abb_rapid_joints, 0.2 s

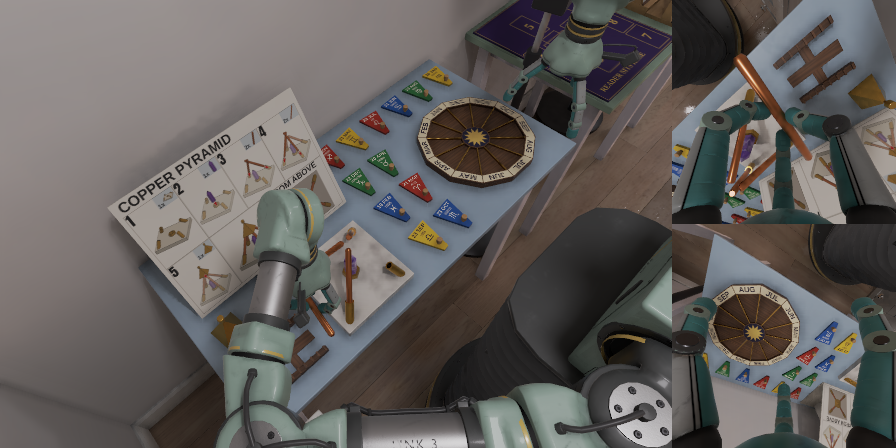R joints 112 57 -94 120 -113 119 113, 402 -273 246, 0 0 -100, 0 100 0, 142, tips 0 -82 147, 71 41 147, -71 41 147. L joints 89 56 -84 107 -132 125 89, 452 323 146, -7 7 -100, 15 99 6, 22, tips 0 10 146, 20 -12 146, -20 -13 147. Torso joints 298. Base. Camera 164 454 876, 43 -32 -84, -67 -74 -7
T_ROB_R: MoveAbsJ [111.8,57.0,-94.0,119.9,-112.9,118.8,113.4], vmax, fine, tool0;
T_ROB_R: g_MoveTo 142.1;
T_ROB_R: Set_thumb [0.0,-81.8,146.7];
T_ROB_R: Set_index [70.7,40.8,146.7];
T_ROB_R: Set_middle [-70.7,40.8,146.7];
T_ROB_L: MoveAbsJ [88.7,56.2,-84.3,107.3,-132.2,124.6,88.9], vmax, fine, tool0;
T_ROB_L: g_MoveTo 22.1;
T_ROB_L: Set_thumb [0.0,10.0,146.1];
T_ROB_L: Set_index [20.0,-12.5,145.9];
T_ROB_L: Set_middle [-19.7,-12.8,146.6];
Set_torso [298.3];
Set_base [0.0,0.0,0.0];

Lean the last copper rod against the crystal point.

T_ROB_R: MoveAbsJ [111.8,57.1,-94.0,120.0,-112.9,118.8,113.4], vmax, fine, tool0;
T_ROB_L: MoveAbsJ [99.6,48.7,-91.8,104.6,-131.4,134.9,76.8], vmax, fine, tool0;
T_ROB_L: g_MoveTo 7.2;
T_ROB_L: Set_thumb [0.0,-1.5,139.7];
T_ROB_L: Set_index [18.5,-3.8,143.6];
T_ROB_L: Set_middle [-17.0,-3.2,144.1];
Set_base [0.1,0.2,0.0];
